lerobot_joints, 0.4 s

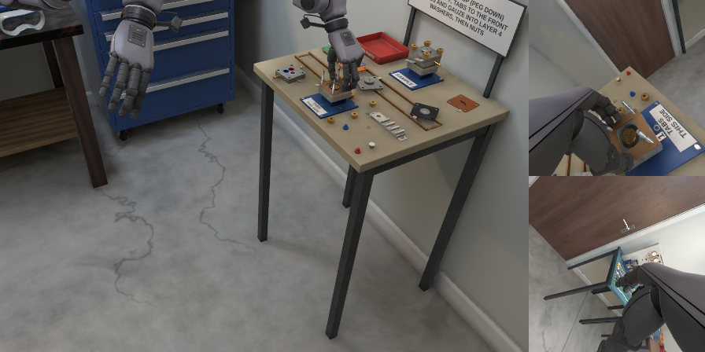R joints -17 26 135 159 94 -157, 339 -368 261, -13 -48 -87, 90 -42 10, 96, tips 15 -12 123, 26 105 124, 5 106 125, -16 106 122, -40 102 103. L joints -14 3 99 14 -48 -20, 385 263 68, 0 1 -100, -96 26 0, 52, tips 15 -14 124, 24 -81 125, 5 -83 125, -12 -42 57, -28 -40 52. Torso joints 705. Base. Camera 1108 -761 797, -52 53 -66, 70 72 3
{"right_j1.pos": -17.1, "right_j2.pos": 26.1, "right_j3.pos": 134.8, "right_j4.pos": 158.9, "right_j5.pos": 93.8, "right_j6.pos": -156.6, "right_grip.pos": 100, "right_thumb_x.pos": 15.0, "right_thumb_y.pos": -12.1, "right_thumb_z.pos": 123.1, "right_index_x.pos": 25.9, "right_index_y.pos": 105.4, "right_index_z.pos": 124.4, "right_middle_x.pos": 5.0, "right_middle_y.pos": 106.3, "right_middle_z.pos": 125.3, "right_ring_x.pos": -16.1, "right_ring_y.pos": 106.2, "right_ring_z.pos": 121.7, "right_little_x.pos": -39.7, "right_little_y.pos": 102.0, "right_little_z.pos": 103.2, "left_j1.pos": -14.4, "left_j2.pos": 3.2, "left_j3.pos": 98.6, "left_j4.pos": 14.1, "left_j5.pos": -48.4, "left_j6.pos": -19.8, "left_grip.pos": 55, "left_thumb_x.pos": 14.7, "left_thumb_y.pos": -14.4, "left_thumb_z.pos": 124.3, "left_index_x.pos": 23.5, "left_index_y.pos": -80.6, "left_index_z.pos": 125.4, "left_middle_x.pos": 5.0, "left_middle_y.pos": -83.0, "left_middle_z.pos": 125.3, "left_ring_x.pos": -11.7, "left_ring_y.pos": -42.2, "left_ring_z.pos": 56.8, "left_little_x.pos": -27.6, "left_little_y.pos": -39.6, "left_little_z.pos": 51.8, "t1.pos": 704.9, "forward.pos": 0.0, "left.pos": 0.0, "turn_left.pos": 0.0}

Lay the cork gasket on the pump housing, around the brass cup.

{"right_j1.pos": -17.1, "right_j2.pos": 26.1, "right_j3.pos": 134.8, "right_j4.pos": 158.9, "right_j5.pos": 93.9, "right_j6.pos": -156.6, "right_grip.pos": 100, "right_thumb_x.pos": 15.0, "right_thumb_y.pos": -12.0, "right_thumb_z.pos": 123.1, "right_index_x.pos": 25.9, "right_index_y.pos": 105.4, "right_index_z.pos": 124.4, "right_middle_x.pos": 5.0, "right_middle_y.pos": 106.3, "right_middle_z.pos": 125.3, "right_ring_x.pos": -16.1, "right_ring_y.pos": 106.2, "right_ring_z.pos": 121.8, "right_little_x.pos": -39.7, "right_little_y.pos": 102.0, "right_little_z.pos": 103.2, "left_j1.pos": -14.4, "left_j2.pos": 3.2, "left_j3.pos": 98.6, "left_j4.pos": 14.1, "left_j5.pos": -48.4, "left_j6.pos": -19.8, "left_grip.pos": 70, "left_thumb_x.pos": 14.9, "left_thumb_y.pos": -5.5, "left_thumb_z.pos": 124.3, "left_index_x.pos": 24.6, "left_index_y.pos": -87.2, "left_index_z.pos": 125.4, "left_middle_x.pos": 5.0, "left_middle_y.pos": -87.5, "left_middle_z.pos": 125.3, "left_ring_x.pos": -11.6, "left_ring_y.pos": -40.1, "left_ring_z.pos": 65.0, "left_little_x.pos": -26.9, "left_little_y.pos": -37.5, "left_little_z.pos": 59.1, "t1.pos": 704.9, "forward.pos": -0.1, "left.pos": -0.1, "turn_left.pos": 0.0}
